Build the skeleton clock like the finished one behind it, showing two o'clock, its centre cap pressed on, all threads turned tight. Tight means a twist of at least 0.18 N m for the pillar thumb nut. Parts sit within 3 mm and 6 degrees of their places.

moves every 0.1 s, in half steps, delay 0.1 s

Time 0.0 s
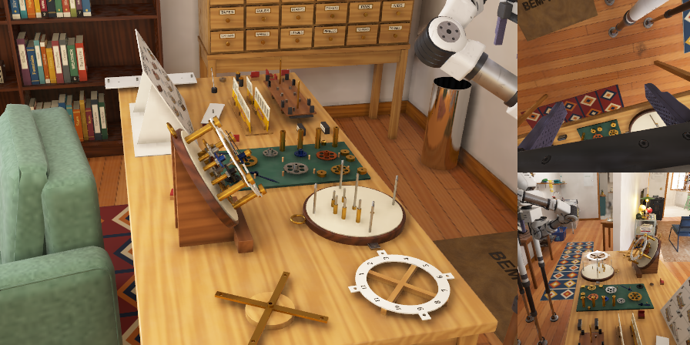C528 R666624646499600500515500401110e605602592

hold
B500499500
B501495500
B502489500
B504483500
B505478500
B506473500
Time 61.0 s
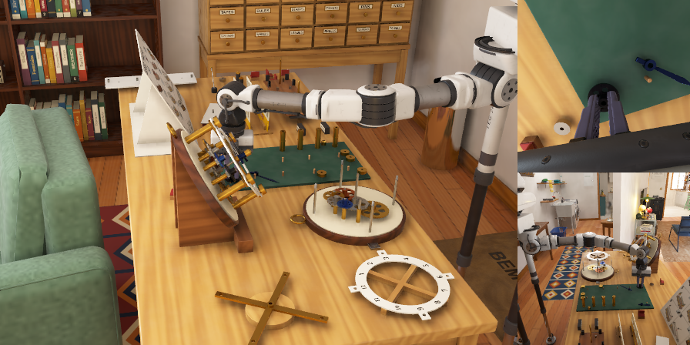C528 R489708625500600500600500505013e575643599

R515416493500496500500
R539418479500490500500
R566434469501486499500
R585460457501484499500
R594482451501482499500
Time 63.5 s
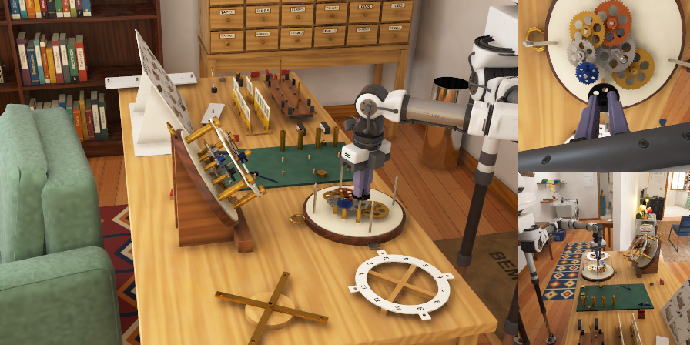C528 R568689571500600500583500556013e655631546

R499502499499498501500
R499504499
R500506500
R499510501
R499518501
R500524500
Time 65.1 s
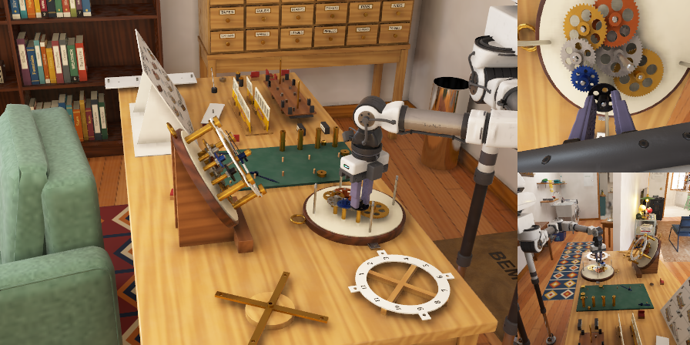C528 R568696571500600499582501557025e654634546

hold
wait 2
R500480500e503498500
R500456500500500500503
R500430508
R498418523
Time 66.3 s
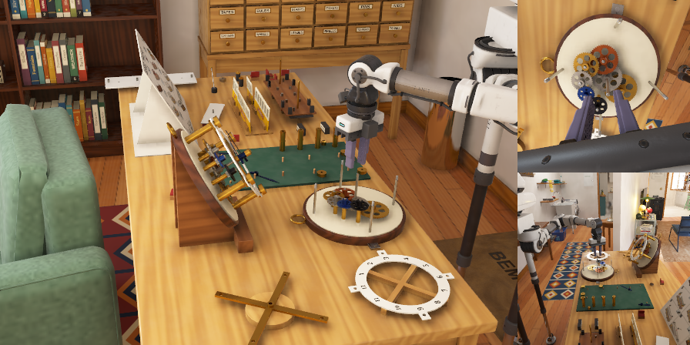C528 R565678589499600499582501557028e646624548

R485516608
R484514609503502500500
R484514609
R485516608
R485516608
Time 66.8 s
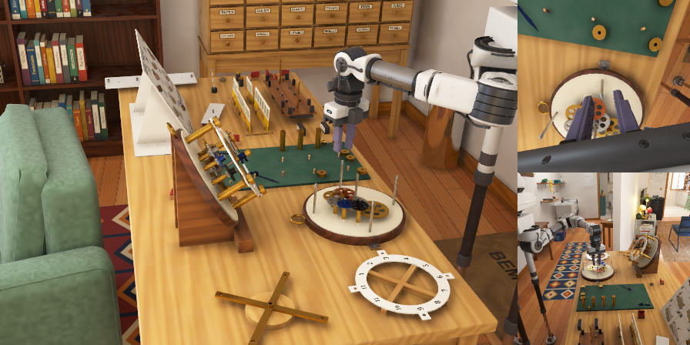C528 R561681617500600500583500556028e627622553

R485514608
R484514609
R484514606
R484514606e415506566
R484516606e420508570
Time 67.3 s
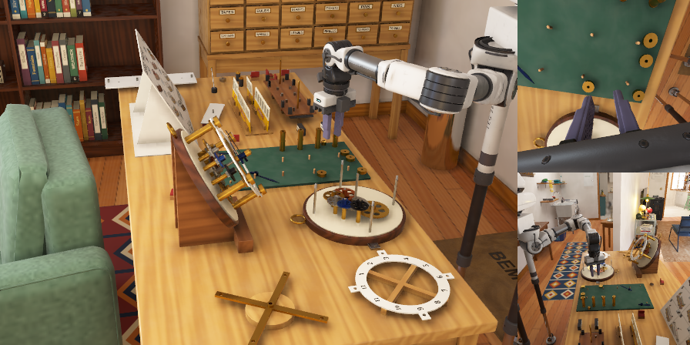C528 R556685645500600500583500556028e604621566

R484516606e424506577
R487514604e430506582
R487514598e440506578
R488514582e451510569
R490516565
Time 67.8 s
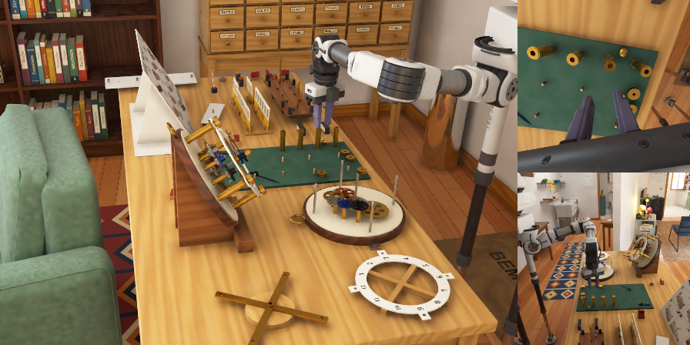C528 R552689671500600500583500556028e585622586

R494518541
R498518523
R499512507
hold
hold
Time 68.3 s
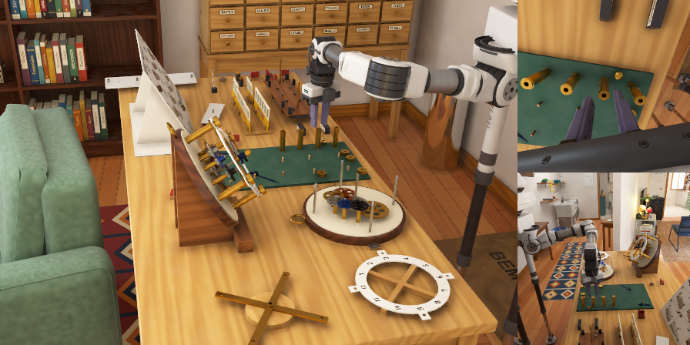C528 R551693679500600500583500556028e579625594

R500500500
R500502500
R500516500
R500530500
R501544501
R500548500
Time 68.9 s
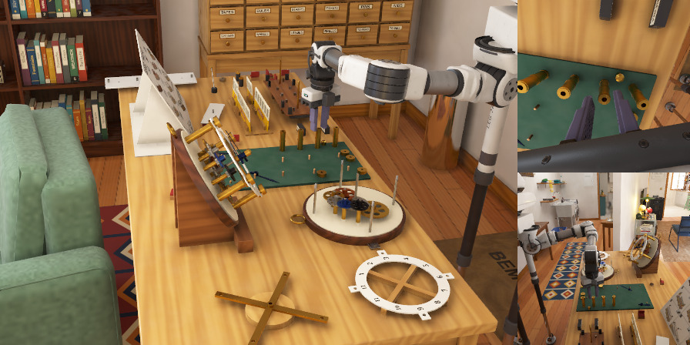C528 R551697679500600500583500556028e579626594

R500540500
R500530500
hold
R500506500
hold
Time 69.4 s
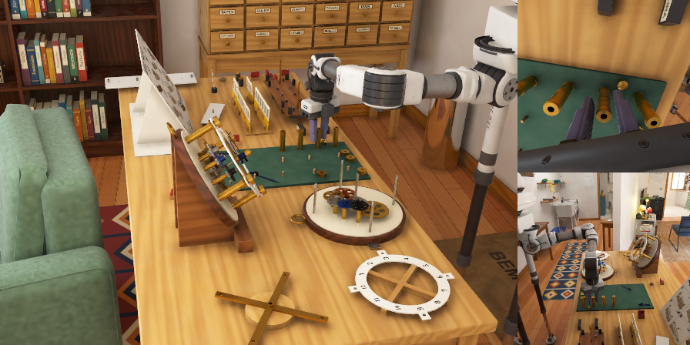C528 R551705679500600500583500556028e578631595

R501500499499500501472
hold
hold
hold
hold
hold
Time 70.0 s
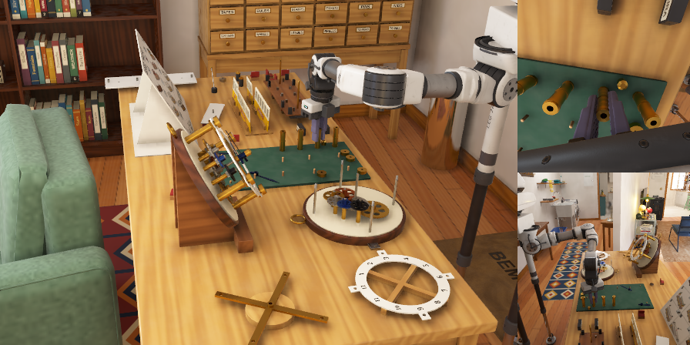C528 R551705679499600500583501556014e578630595

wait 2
R500476500
R500452497
R509430479
R520424456
R534436427
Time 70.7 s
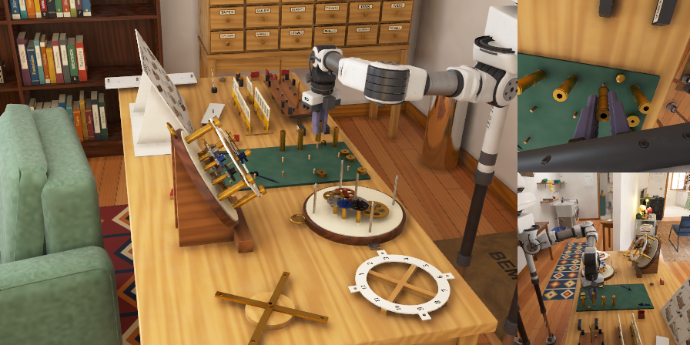C528 R552697678499600499583501556014e579626593

R542458407
R544476396500500497500
R544484393
R543488392e593506412
R540488389
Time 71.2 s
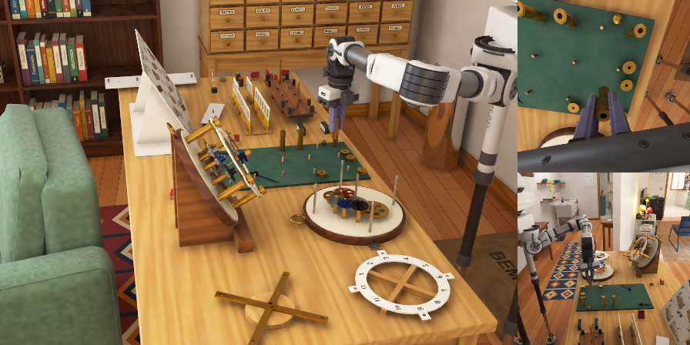C528 R562686655499600500583501556014e597620572

R534490386
R530488388
R527488388
R523488386
R517488384
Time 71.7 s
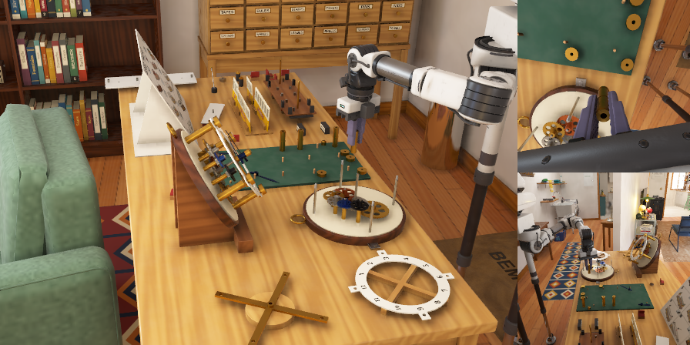C528 R571683626499600500583501556014e625622554

R512488384
R509488384
R506488384
R502488383
R497488384
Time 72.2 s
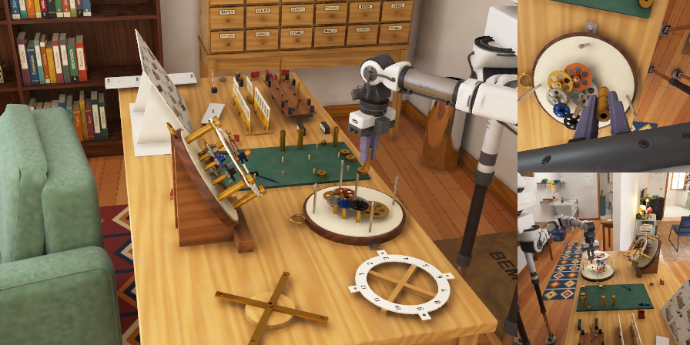C528 R575680596500600500583500556014e651625548

R495488387
R493490391
R492492404
R494498422
R495508451
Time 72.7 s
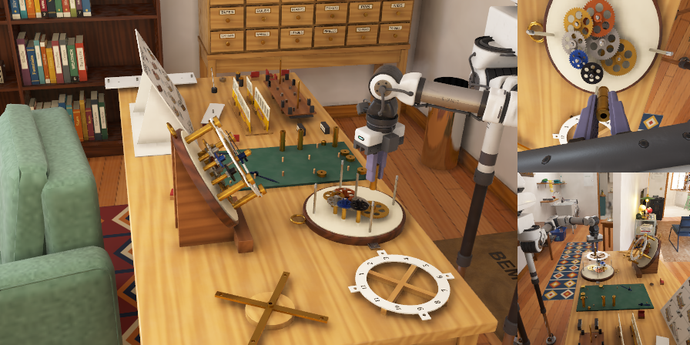C528 R574677566500600500583500556014e662627547

R498514473
R500510489
R500504497
hold
hold
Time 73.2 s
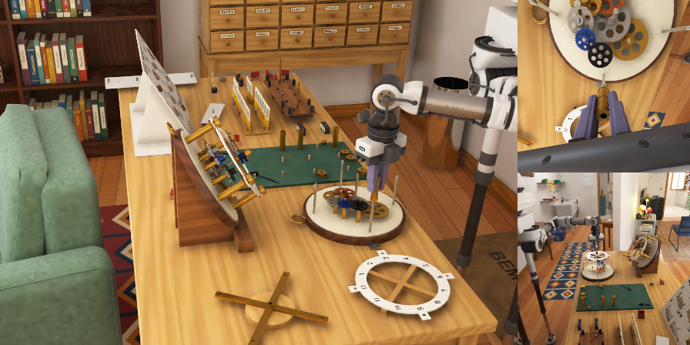C528 R574679561500600500583500556014e662628547

hold
R500502500500498500500
R500506500
R500510500
R500516500
R500522500
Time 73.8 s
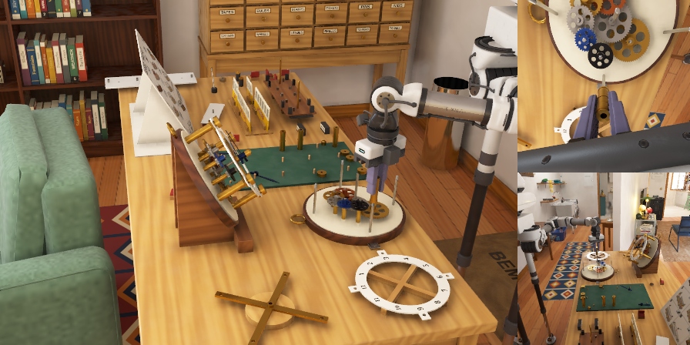C528 R574681561500600500582500557014e662629547

R500524500
R499522501
R499514501
hold
hold
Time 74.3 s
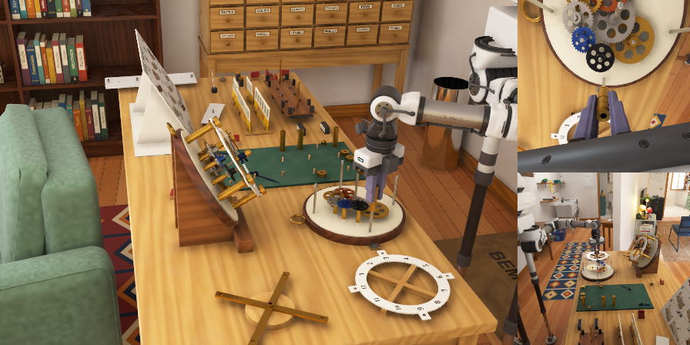C528 R573686561500600500582500557014e662631547

hold
R500520500
R500544500
R500560500e500538497
R500562500
R500550500
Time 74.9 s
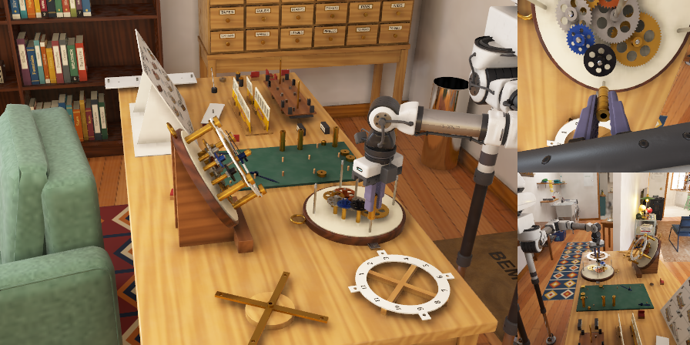C528 R573693561500600500582500557014e662635546

R500536500
R500518500
hold
hold
R500500500500500500514
hold
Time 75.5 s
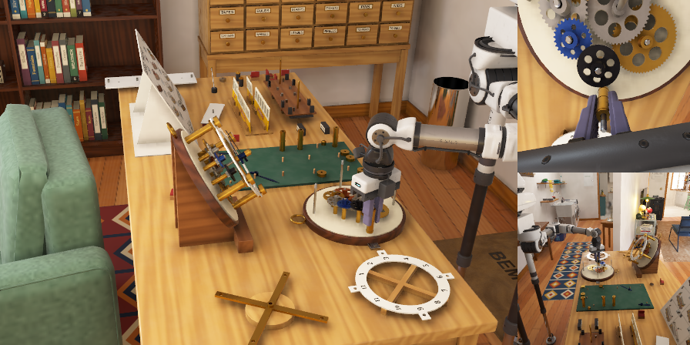C528 R573701561500600500582500557014e662640546

hold
hold
hold
hold
hold
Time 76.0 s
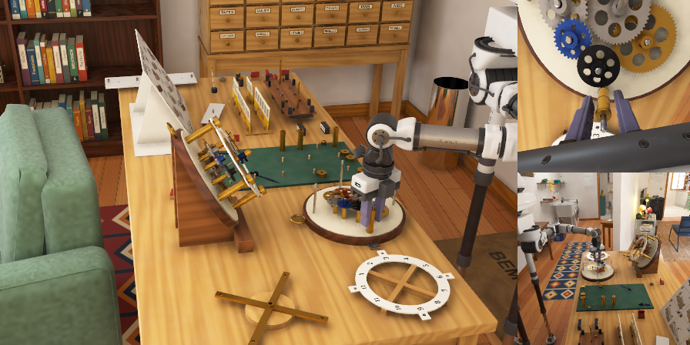C528 R573701561500600500582500557028e662640546

hold
R500478500
R500454500
R499424504
R496410513
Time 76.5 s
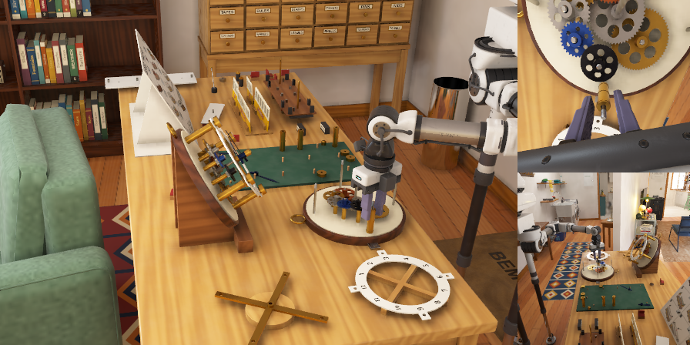C528 R573695561500600500582500557028e662638546

R490414540
R480432570
R472462593
R468488603
R468504608500498500500
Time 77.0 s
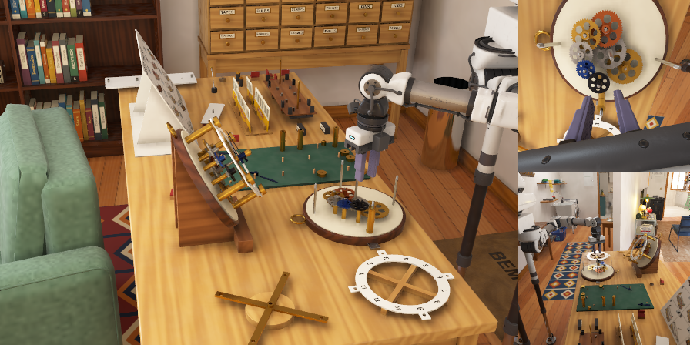C528 R568679579500600499582501557028e652626547

R467510610
R467510610
R468510608
R468510608
R468510608501498501500e409502532
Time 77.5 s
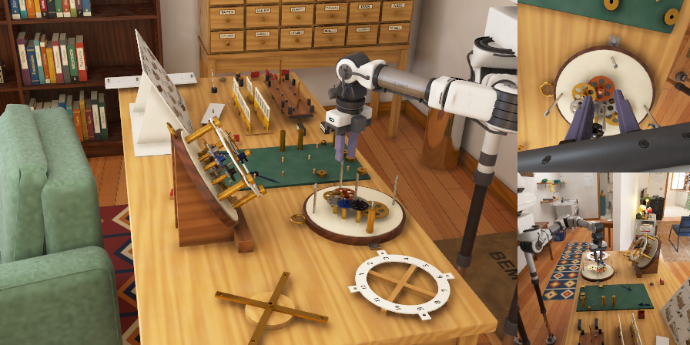C528 R560681604500600499582501558028e635624550

R468508608
R468508608
R467508610
R467510610
R468510608500498500500
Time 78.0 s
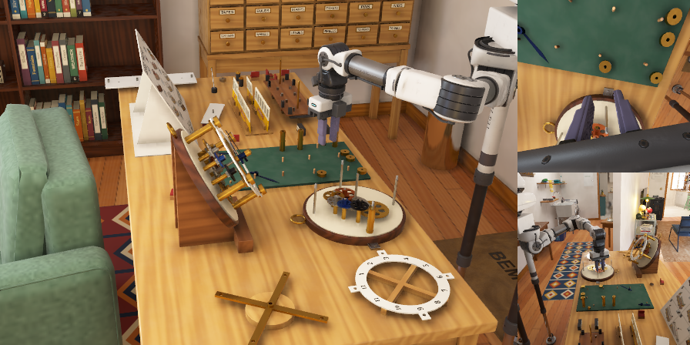C528 R551683632499600499581501559028e611623561

R467508607
R467508607
R468510608
R470512604
R470514598
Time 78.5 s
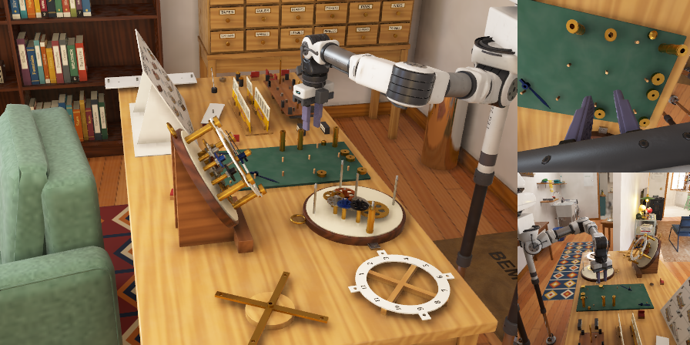C528 R543686660500600499580501559028e589623580

R474518583501498501500
R480524564
R490528537
R496528516
R500518503
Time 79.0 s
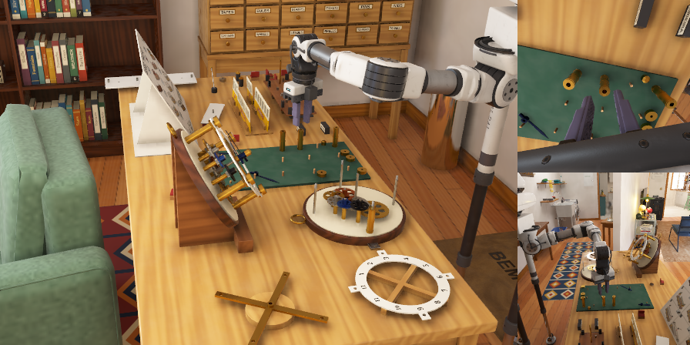C528 R538691676500600499580501560028e578626596

R500506500
hold
hold
R500514500
R500530500
R500546500
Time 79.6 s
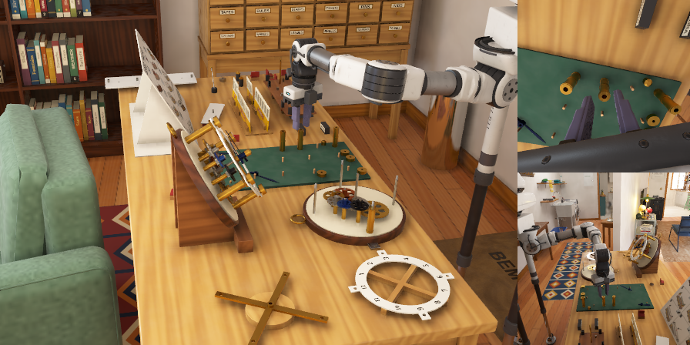C528 R538695676499600500580501560028e578627596

R500550500
R500542500
R501528499
R500514500
hold
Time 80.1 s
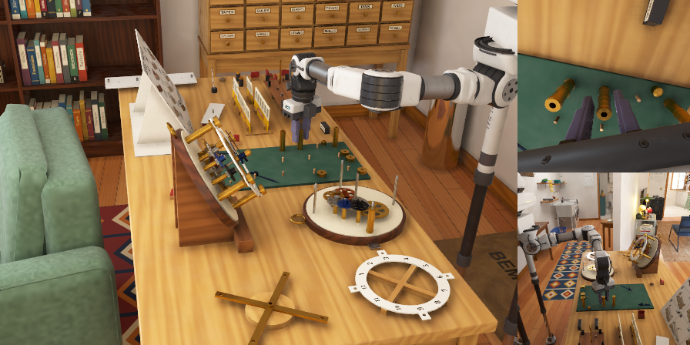C528 R538705676499600500580501560028e577632597

hold
R500500500500500500471
hold
hold
hold
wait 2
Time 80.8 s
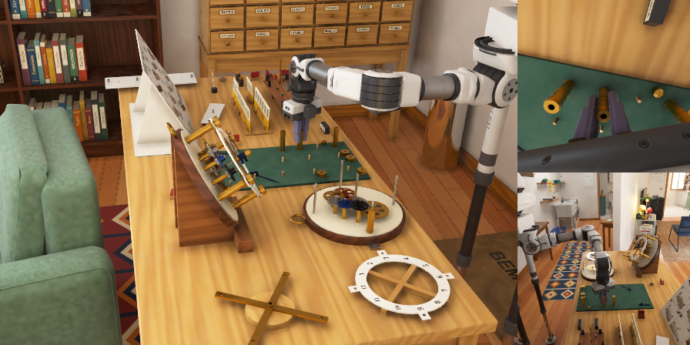C528 R538705676499600500580501560014e577633597

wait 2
R500478500
R501452496
R501428479e514472480
R502422455500498500500
R503434425501496499500
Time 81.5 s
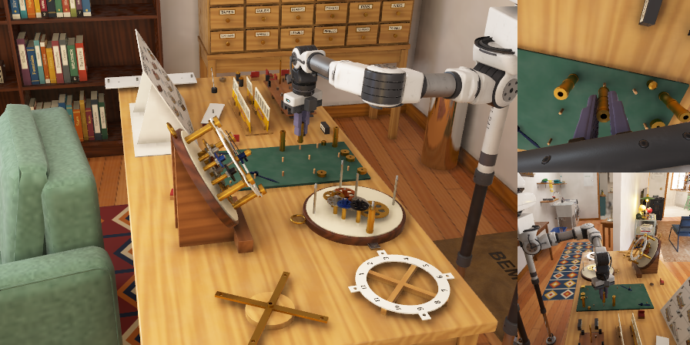C528 R538697675499600499580501560014e578629595

R502454402500494500500
R503472390500494500500
R504482385499494499500
R503486384499494499500
R502484385500494500500
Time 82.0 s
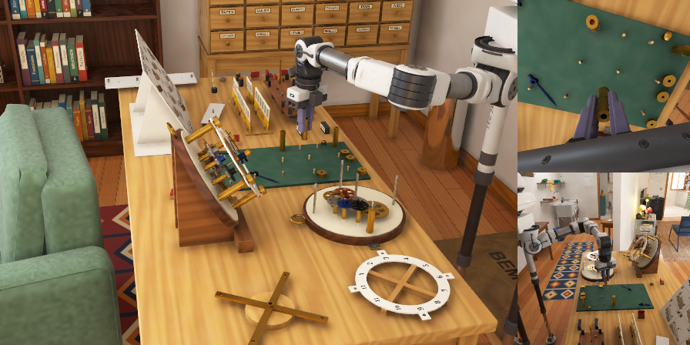C528 R539685650499600500577501564014e591624577

R503484387500494500500
R504484385
R503486384499496499500
R503486384500494500500
R502484385500494500500
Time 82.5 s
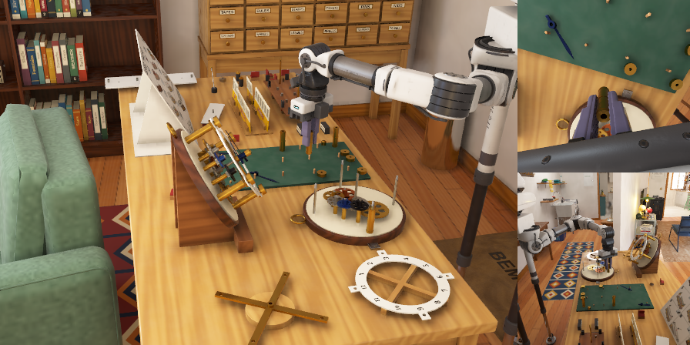C528 R540681621500600500574500567014e609623562

R503484387500494500500
R503486390499494499500
R502488394497494500500
R502490408499496501500
R503494425500496500500
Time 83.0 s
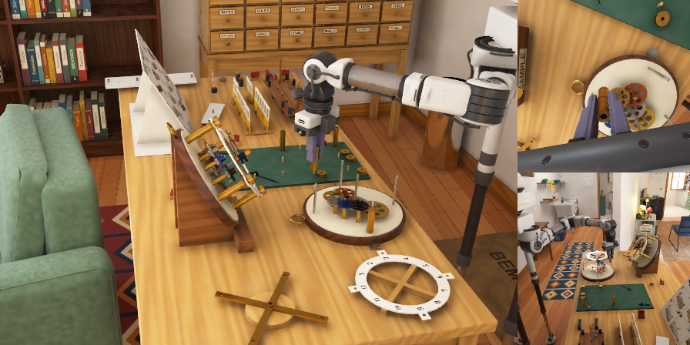C528 R541678592500600500570500571014e623623555

R502506452
R501514473
R500512489
R500504497
hold
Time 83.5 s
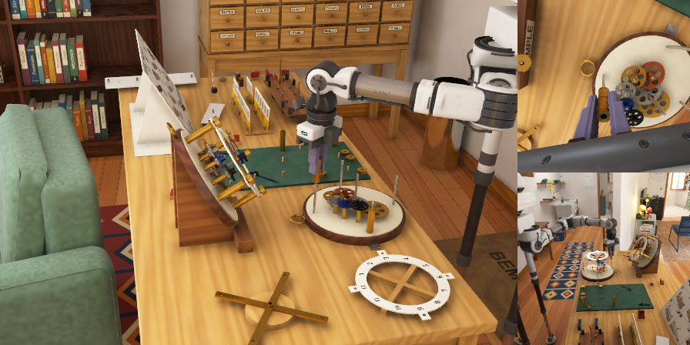C528 R542679580500600500569500572014e627624553

hold
R500502500
R500504500
R500506500
R499510501
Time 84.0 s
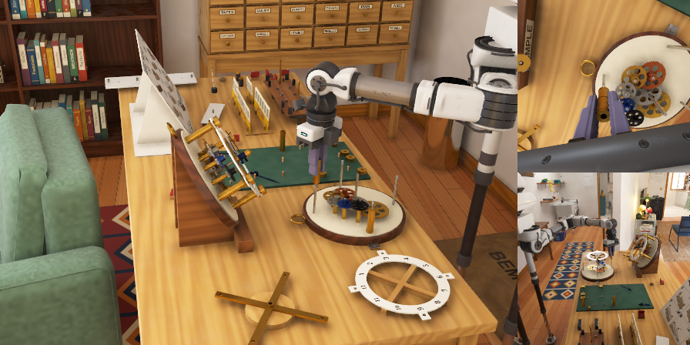C528 R542680580500600500569500572014e627624553

R501516501
R501520501
R500522500
R500522500
R500514500
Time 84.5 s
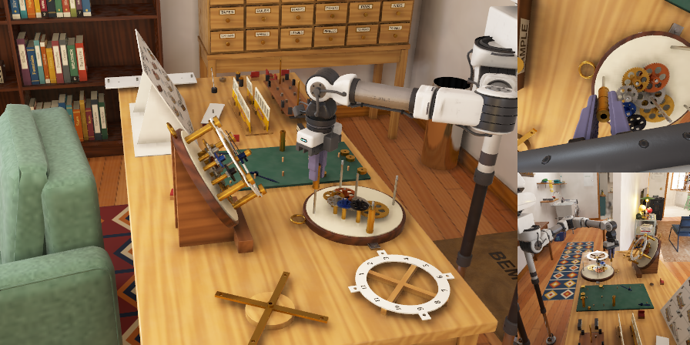C528 R542684580500600500569500572014e627626552

hold
hold
R500522500e500518497
R500544500
R500562500
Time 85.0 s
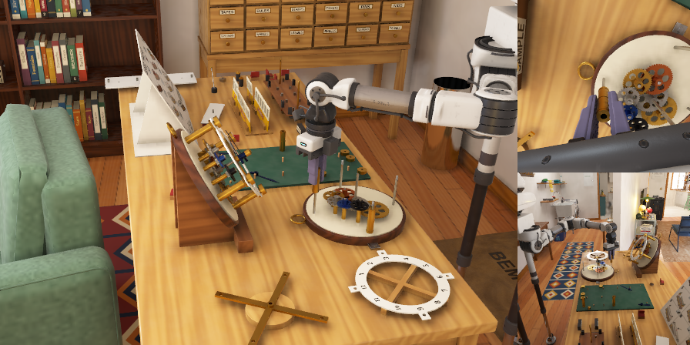C528 R542687580500600500569500572014e627628552

R500560500
R500552500
R500536500
R500518500
hold
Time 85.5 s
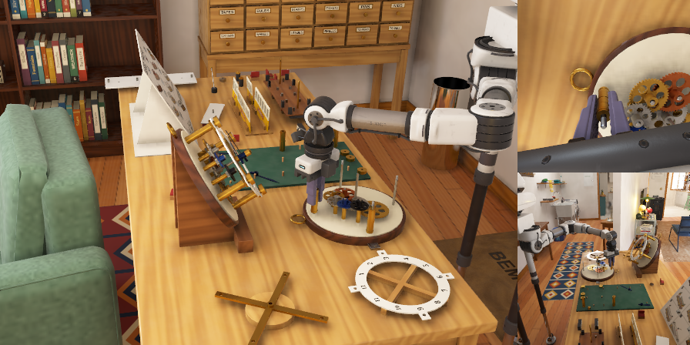C528 R542701580500600500569500572014e627635551

hold
R500500500499500501514
hold
R500500500500500500500
hold
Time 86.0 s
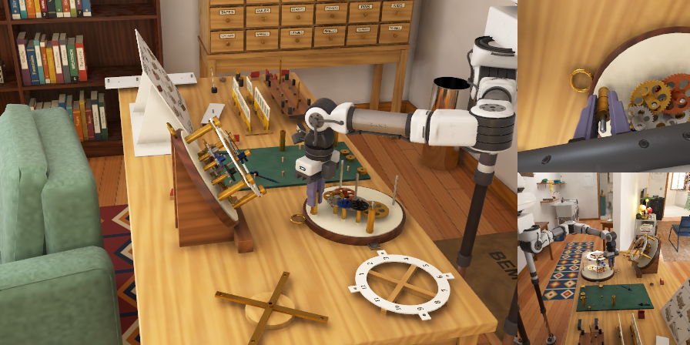C528 R542701580499600499569501572015e627636551

hold
hold
hold
hold
R500480500
R500454500
